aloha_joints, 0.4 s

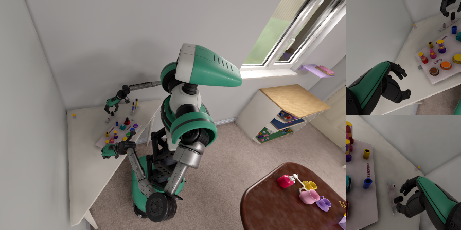R joints -14 50 -4 103 54 -41 -10, 411 -347 59, 3 1 -100, 94 33 3, 31, tips 15 24 124, 24 70 125, 6 70 125, -10 40 66, -22 39 60. L joints 43 51 -78 123 21 -59 55, 375 74 122, 0 0 -100, -90 43 0, 38, tips 15 -21 125, 24 -73 126, 6 -73 126, -10 -40 66, -21 -39 60. Torso joints 356. Base. Camera 292 571 1019, -28 -66 -70, -96 16 23
[0.754, 0.899, -1.360, 2.155, 0.363, -1.038, 0.965, 0.39, 0.015, -0.021, 0.125, 0.024, -0.073, 0.126, 0.006, -0.073, 0.126, -0.010, -0.040, 0.066, -0.021, -0.039, 0.060, -0.248, 0.879, -0.069, 1.790, 0.935, -0.714, -0.178, 0.32, 0.015, 0.024, 0.124, 0.024, 0.070, 0.125, 0.006, 0.070, 0.125, -0.010, 0.040, 0.066, -0.022, 0.039, 0.060, 0.356, 0.000, 0.000, 0.000]

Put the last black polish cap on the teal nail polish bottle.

[0.754, 0.899, -1.360, 2.155, 0.363, -1.038, 0.965, 0.39, 0.015, -0.020, 0.125, 0.024, -0.073, 0.126, 0.006, -0.073, 0.126, -0.010, -0.040, 0.066, -0.021, -0.039, 0.059, -0.233, 0.858, -0.097, 1.752, 0.929, -0.689, -0.200, 0.21, 0.015, 0.029, 0.124, 0.024, 0.064, 0.125, 0.006, 0.062, 0.125, -0.010, 0.040, 0.066, -0.021, 0.039, 0.060, 0.356, 0.000, 0.000, 0.000]
